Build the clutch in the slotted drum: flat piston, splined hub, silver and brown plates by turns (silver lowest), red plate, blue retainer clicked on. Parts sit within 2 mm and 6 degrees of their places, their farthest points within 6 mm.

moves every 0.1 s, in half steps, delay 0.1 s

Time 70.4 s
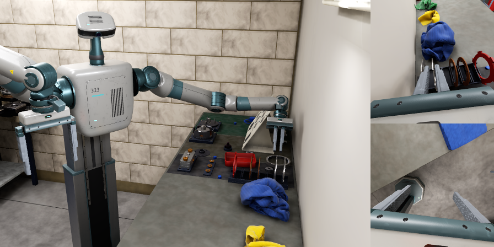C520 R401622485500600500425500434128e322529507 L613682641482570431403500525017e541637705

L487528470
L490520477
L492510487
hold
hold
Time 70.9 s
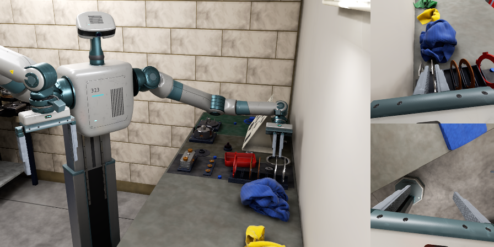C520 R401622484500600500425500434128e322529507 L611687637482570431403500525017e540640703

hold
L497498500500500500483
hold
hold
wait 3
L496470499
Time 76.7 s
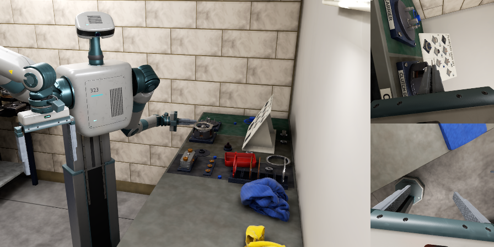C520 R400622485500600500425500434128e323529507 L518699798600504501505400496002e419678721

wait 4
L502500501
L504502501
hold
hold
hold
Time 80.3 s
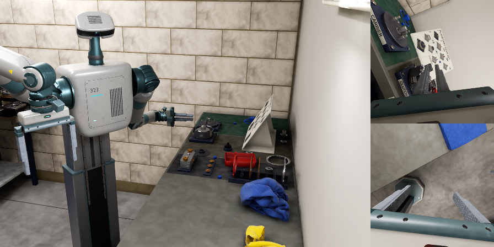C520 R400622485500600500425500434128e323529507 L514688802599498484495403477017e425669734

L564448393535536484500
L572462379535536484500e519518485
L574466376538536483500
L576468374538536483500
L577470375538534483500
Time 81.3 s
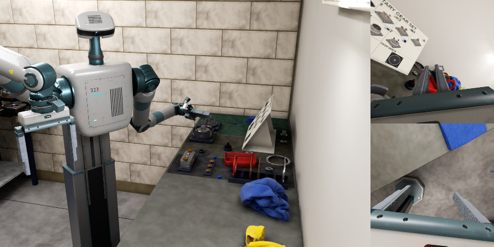C520 R400622484500600500425500434128e323529507 L541673755579498439456428446017e437676730

L568474374533538483500
L567476372531540483500
L565476371531540483500
L562476372529540485500
L561478373529540485500
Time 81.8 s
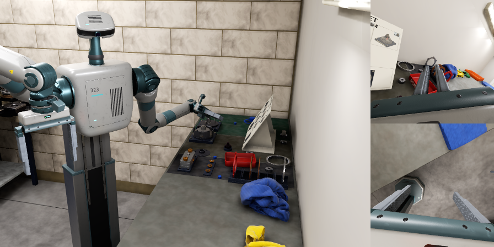C520 R401622484500600500425500434128e323529507 L555669730560506420434447447017e451676731

L560478375528542483500
L558478374526542482500
L557480375526542482500
L557480375526542482500
L557480375528542483500e610466508
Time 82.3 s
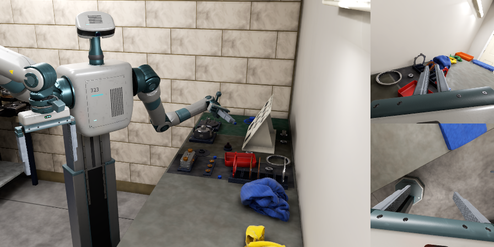C520 R401622484500600500425500434128e323529507 L567665704537516408415465460017e469673732

L556480377528544483500
L555480378527542485500
L556480380525542484500
L554484383526542482500
L553488384526542482500
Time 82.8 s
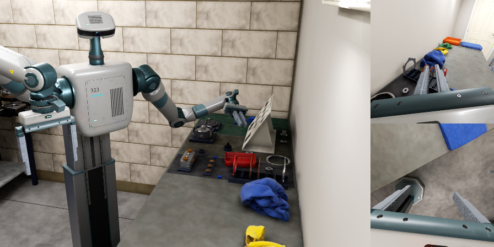C520 R401622484500600500425500434128e323529507 L579661680511530405404480482017e493665731

L543504394528542483500
L533528407529540482500
L517556425529538482500
L502582444527536481500
L493590460525532484500
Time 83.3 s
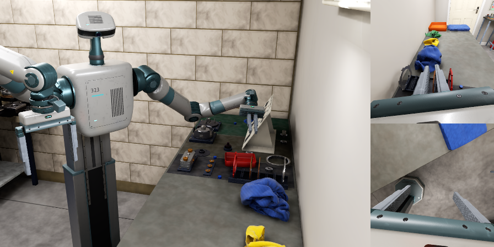C520 R401622484500600500425500434128e323529507 L586666660489547413401493508017e512656726

L489588472521526486500
L490572480517520488500e514494491
L491554486513514492500
L493532492509508494500
L495516496505504496500
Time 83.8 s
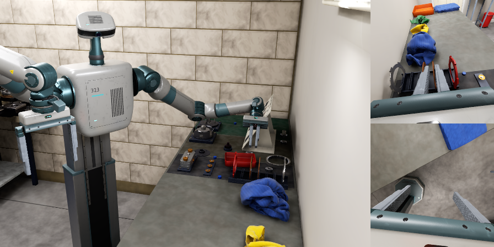C520 R401622484500600500425500434128e323529507 L585682655480559422403499524017e516654724

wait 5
L496496499
hold
hold
L496496502
hold
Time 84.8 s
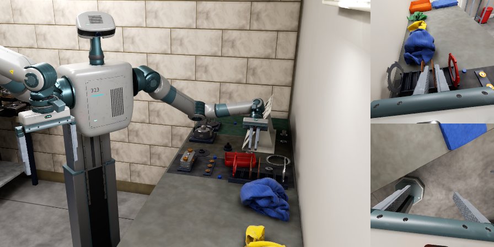C520 R401622484500600500425500434128e323529507 L584683654480561423403500525017e515655724

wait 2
L494508488
L492518474
L489526464
L489528462
L490524467
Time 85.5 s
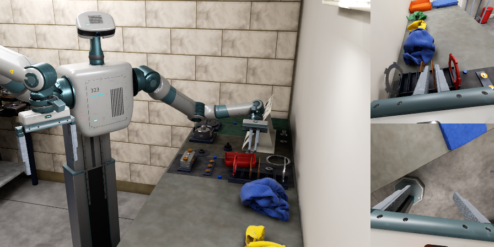C520 R401622484500600500425500434128e323529507 L584686651480561423403500525017e515657722

L491518476
L494508485
hold
hold
hold
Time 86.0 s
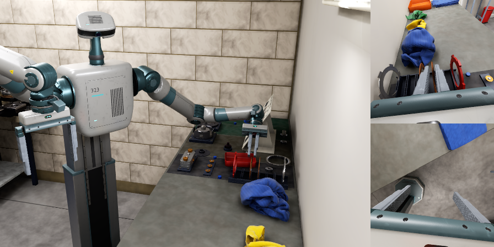C520 R401622484500600500425500434128e323529507 L583689647480561423403500525017e514659721

L497498500500500500483
hold
hold
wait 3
L497472500
L497442500
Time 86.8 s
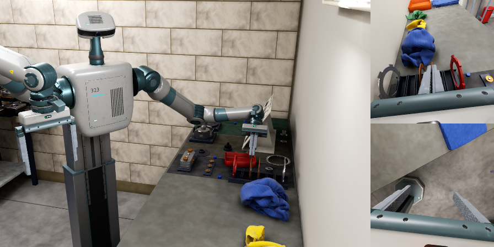C520 R401622484500600500425500434128e323529507 L583689647480561423403500525002e514659721

L498400496497498500500
L494372488496496502500
L490358470487488508500
L485360453480480513500
L481374443472472517500
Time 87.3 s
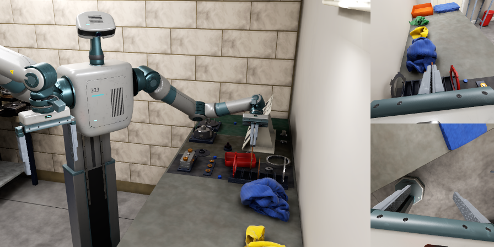C520 R401622485500600500425500434128e323529507 L582669644482558421402499521002e517654723

L478392443468468519500
L474414468467464520500
L470438500467462520500
L463464545467462520500
L459486584468462519500
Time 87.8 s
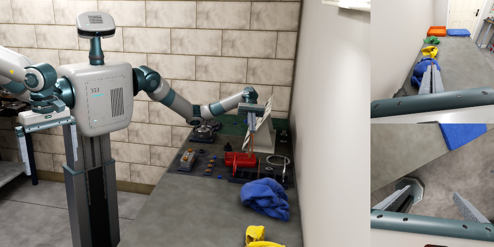C520 R401622484500600500425500434128e323529507 L578651637496539408401488499002e506665722

L457502616469462517500
L455514632472462517500
L455518639473462515500
L455522642475464516500
L454522643475464516500
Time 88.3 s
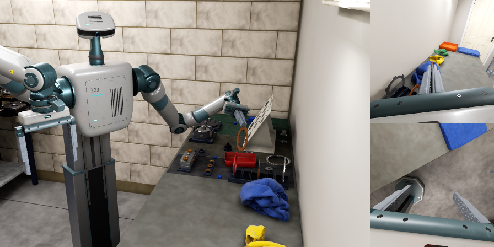C520 R401622485500600500425500434128e323529507 L570652660518521404406474477002e480677725

L454524646475464516500
L454524646473462515500
L454524646473462515500
L454524646472462517500
L454524646472464517500
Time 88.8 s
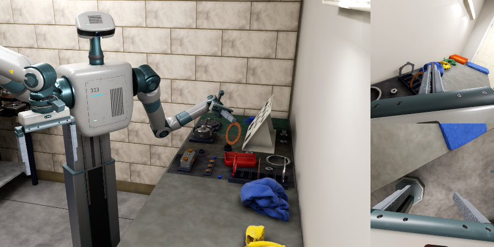C520 R401622484500600500425500434128e323529507 L562657688541508409418459460002e457682724

L453524648472464517500
L453526648471464515500
L450526648471466515500
L449528647469466517500
L449528647468468516500
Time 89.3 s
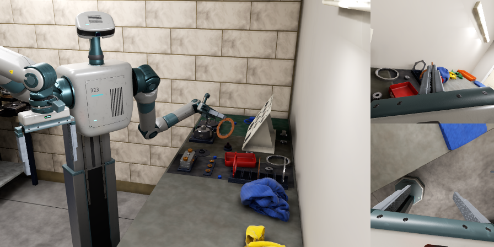C520 R401622484500600500425500434128e323529507 L553662717561498421435442452002e443682723

L447528646468468516500
L447530646466468515500
L444530646466468515500
L444532646465468516500
L444532646465470516500
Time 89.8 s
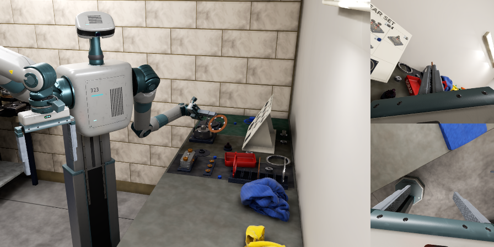C520 R400622484500600500425500434128e323529507 L543668746577489437453425454002e435679725

L443532645463470515500
L443534645463470515500
L443534645463470515500
L443536645463470515500
L443538640463470515500
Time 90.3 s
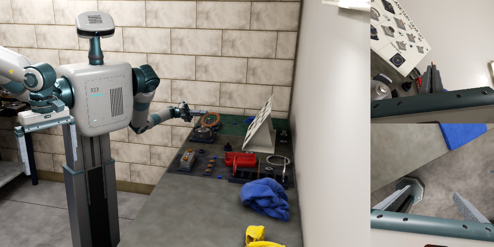C520 R400622484500600500425500434128e323529507 L531674775589485457470411467002e432674730

L445544632463468515500
L452554606464466518500
L461568578464466518500e470504487
L470578543465466519500e459522461
L478582516468468519500e454534445
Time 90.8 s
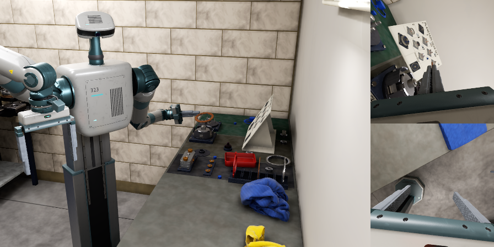C520 R400622485500600500425500434128e323529507 L522685797598488481486402485002e428672732

L484576501473472515500
L489566494478476513500
L491548496484482511500
L495534496490488507500
L497520498
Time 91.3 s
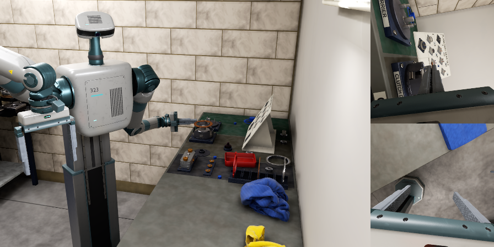C520 R400622484500600500425500434128e323529507 L519698798600497500497400500002e422678722

hold
hold
hold
L499500502498500499500
hold
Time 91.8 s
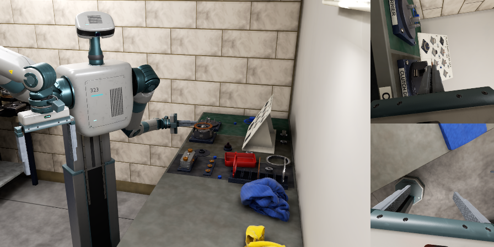C520 R400622484500600500425500434128e323529507 L519700798600498502498400501002e421679721

hold
L500510503500498500500
L500520503
L500528503
L502528501
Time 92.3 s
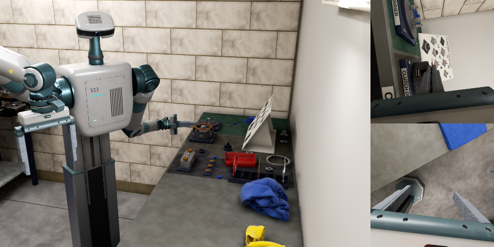C520 R400622484500600500425500434128e323529507 L518703798600498503498400501002e423679721

L500524500499500502500
L500520500
L501512498502500504500
L504504498504500505500
hold
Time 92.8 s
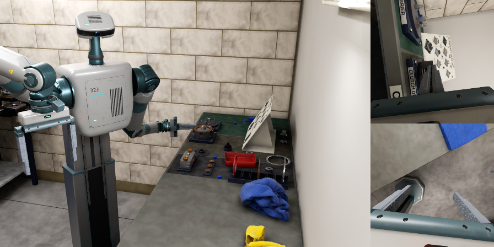C520 R400622484500600500425500434128e323529507 L519706798600499503499400501002e424680721

L501498498503500502500
L500498500507500508500
L499498502510500510500
L499498502510500510500
hold
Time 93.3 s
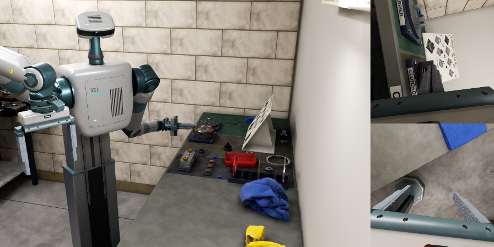C520 R400622484500600500425500434128e323529507 L519706798600505503505400496002e422679721

hold
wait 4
L502502501
hold
hold
hold
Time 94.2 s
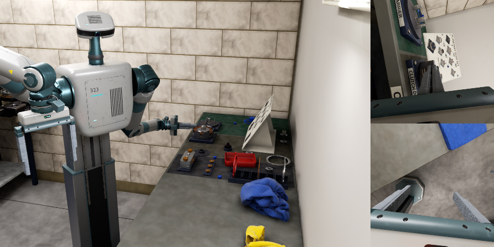C520 R400622484500600500425500434128e323529507 L519706798600506503506400495002e421679721

hold
L500504500
L500508500
hold
L502504501500500500510
L502502501500500500506
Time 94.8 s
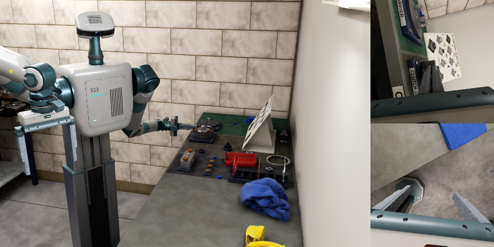C520 R400622484500600500425500434128e323529507 L519707798600505503505400495012e422679721

hold
hold
L498500503
L485498516
L470488530503504500506
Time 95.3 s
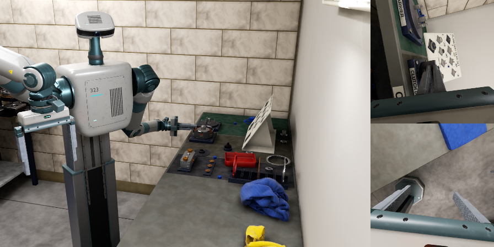C520 R400622484500600500425500434128e323529507 L519707798600505503506400495007e422679721

L465450536511512496500
L467410533520522490508
L482386517528530486500
L499380494532534484500
L526398462535536484500
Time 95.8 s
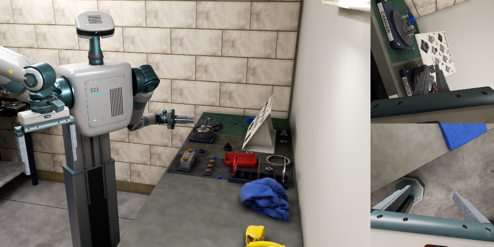C520 R400622485500600500425500434128e323529507 L514692803599500489498402481017e424670732

L549418432535536484500
L571440403537534485500
L582454386537534485500e518518489
L586464377538532486500
L588466374538532486500
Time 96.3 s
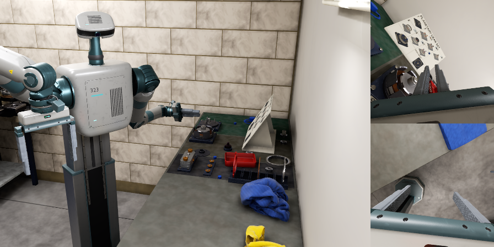C520 R400622485500600500425500434128e323529507 L526679785594496466482410460017e427671733

L588468374538532486500
L590468375538534486500
L590470375538534486500
L590470375537534485500
L587472375535534487500
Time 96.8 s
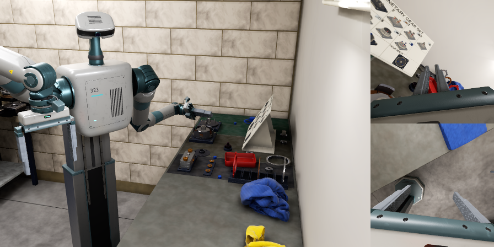C520 R400622484500600500425500434128e323529507 L544673760584499445463425445017e435675731

L586472374535534487500
L584472373535534487500
L584474373534536485503
L581474373534536485500
L581474373532536487500
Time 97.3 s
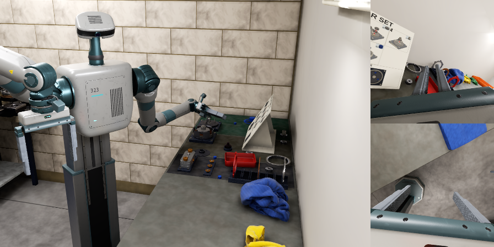C520 R400622484500600500425500434128e323529507 L561668735569507428443444440020e449675732

L578474374531538486500e588482517
L577474373531538486500e595476517
L577476373529540485500e602472515
L574476373529540485500
L574478373528540486500
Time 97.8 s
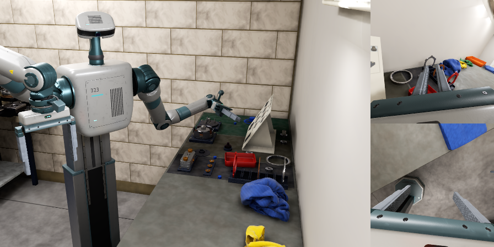C520 R401622484500600500425500434128e323529507 L577664709549517414423463448020e468671735

L571478373528540486503
L571478373528540486500
L573476374529540485500
L572476376529540485500
L572476376529540485500
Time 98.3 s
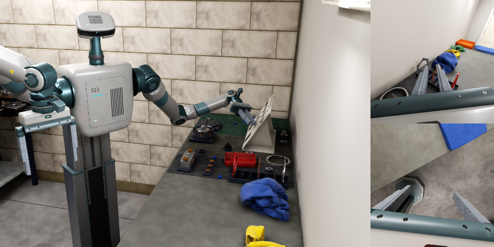C520 R401622484500600500425500434128e323529507 L592660684526531408408479467023e493662734

L572478376528540486500
L572478376528540486500e641408467
L571484380529540485500e639398460
L569492386529540485500
L561510406528536486500
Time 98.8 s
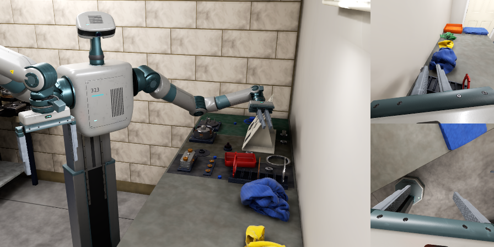C520 R401622484500600500425500434128e323529507 L606657659504547412401493492023e521645726

L553528427525530487500
L545544444525526487500
L540562455524526485500
L537578461524526485500
L533582467522524487500
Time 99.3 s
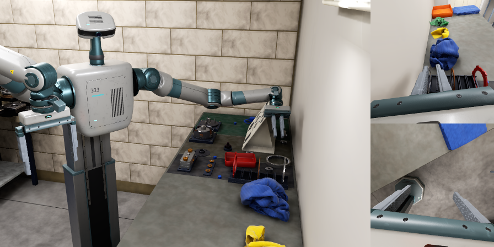C520 R401622485500600500425500434128e322529507 L616667647491561421401501513023e538633712

L530578470521522489500
L523562477517516491500
L515546484513512492500
L507526490
L501512496505504496500
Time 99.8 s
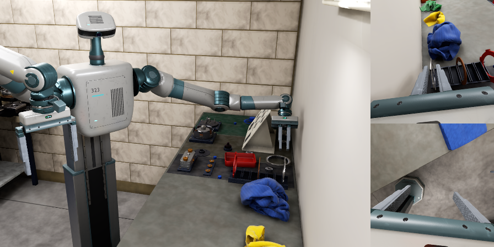C520 R401622484500600500425500434128e322529507 L621679642486570430403505524023e545633699

hold
hold
L498498499
hold
hold
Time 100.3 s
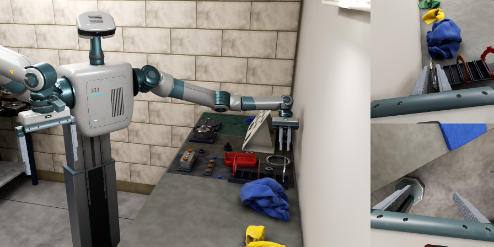C520 R401622485500600500425500434128e322529507 L621680642486571431403506525023e546632697

L491508488
L487518478
L484528468
L485528466
L490524470
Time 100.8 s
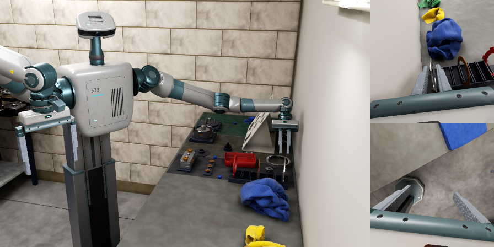C520 R401622485500600500425500434128e322529507 L620684638486571431403506525023e545635697

L493520477
hold
hold
hold
L496498499500500500477
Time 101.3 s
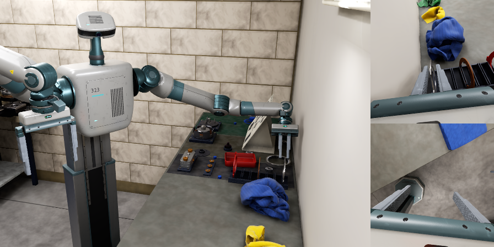C520 R401622484500600500425500434128e322529507 L619687635486571431403506525023e545637696

hold
hold
hold
hold
hold
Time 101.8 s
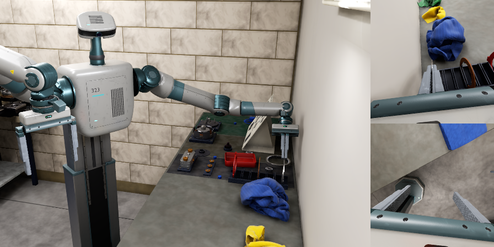C520 R401622485500600500425500434128e322529507 L620687635486571431403506525002e545637695

hold
L492470501
L493440500
L490394497497498500500
L481362495494494501500
L462360484488488506500e482476559
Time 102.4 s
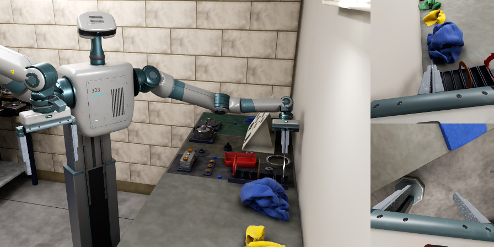C520 R401622484500600500425500434128e322529507 L619675634487570430403505524002e544634699

L443370472480482510500
L426386462475476513500e450528572
L415398460471472515500e437556563
L406412471469468517500e424576557
L404426495467466517500e410588555
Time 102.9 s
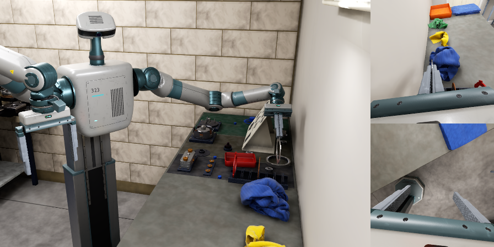C520 R401622485500600500425500434128e322529507 L606653628494558419400500507002e535639714

L407446533467464517500e393598554
L416470571468462516500
L426492607471462515500
L435508629471462515500
L440516638472462514500
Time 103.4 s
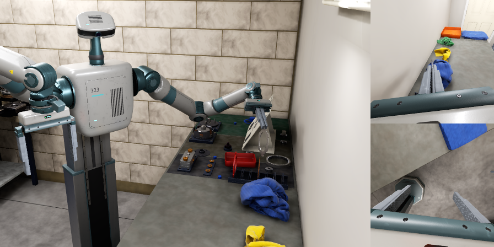C520 R401622485500600500425500434128e322529507 L590647641512541409402488482002e511659724

L441522641472462514500
L441522641475462513500
L442524642475462513500
L441524644475462513500
L443526645473462512500
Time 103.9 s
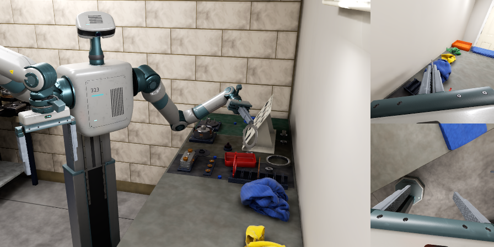C520 R401622484500600500425500434128e323529507 L580651668533527409412475461002e483673728

L443526645472464514500
L443526645472464514500
L443526645472464514500
L441526646473464512500
L440528645470464513500
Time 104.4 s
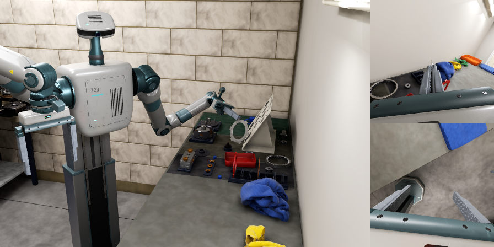C520 R401622484500600500425500434128e323529507 L569656697553515416427458446002e460679727

L438528644470464513500
L437528643469464514500
L437528643469466511500
L434528643468468513500
L434530643468468513500
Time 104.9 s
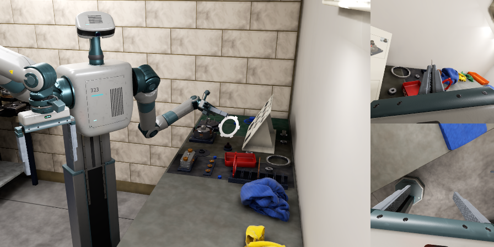C520 R401622484500600500425500434128e323529507 L557662725570505429445441441002e444681725

L434530643468468513500
L431530644466470512500
L432530642466470512500
L429532642463470512500
L431532641465470513500
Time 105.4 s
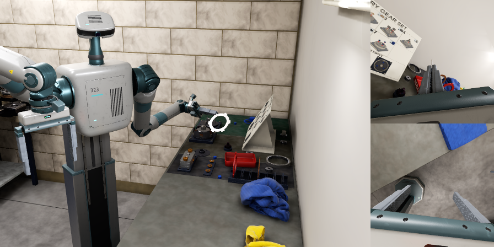C520 R400622484500600500425500434128e323529507 L544668753583497445462424447002e435679725

L429532642463470512500
L429532642466470512500
L429532642464470511500
L430536638463470512500
L433540635463470512500
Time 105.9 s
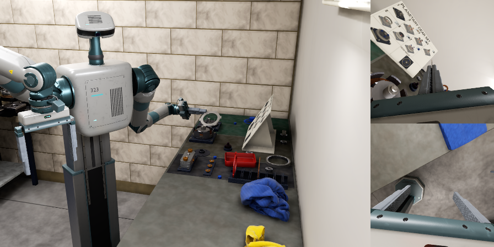C520 R400622485500600500425500434128e323529507 L530675781593493464478410462002e430674730

L438550618463468515500
L448560591463466515500
L459572557465464516500
L471580528465464516500
L480580507471468515500
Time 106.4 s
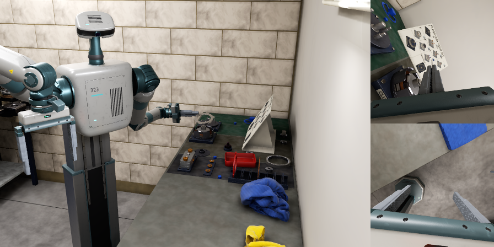C520 R400622485500600500425500434128e323529507 L520687799599498487495402482002e426674729

L485572496475474513500
L489556494480480510500
L494542495485486506500
L494526498490490503500
L498514499
